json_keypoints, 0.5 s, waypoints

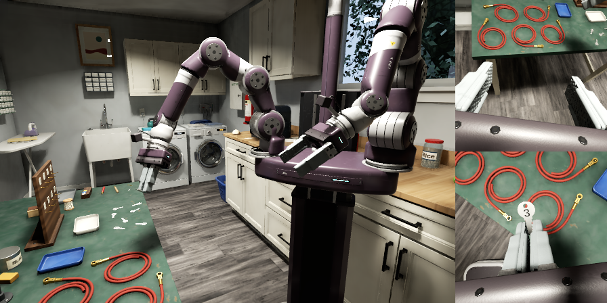R 401 -457 1051, 56 6 -83, 10 -100 -1, 7. L 333 -35 1164, 44 -68 -58, -83 -56 3, 94. Base. Camera 919 86 1328, -87 -44 -23, -45 89 -1
{"right": {"points": [333.9, -464.5, 1150.3, 399.7, -443.7, 1051.2, 402.4, -470.6, 1051.0]}, "left": {"points": [279.3, 47.4, 1233.6, 285.5, -66.7, 1165.8, 379.7, -2.5, 1162.3]}, "base": [0.0, 0.0, 0.000]}

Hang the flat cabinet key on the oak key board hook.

{"right": {"points": [333.1, -465.4, 1150.2, 399.1, -446.4, 1051.1, 401.4, -470.0, 1050.9]}, "left": {"points": [278.1, 46.2, 1233.8, 284.5, -67.8, 1166.0, 378.6, -3.6, 1162.6]}, "base": [14.6, 8.7, -0.037]}
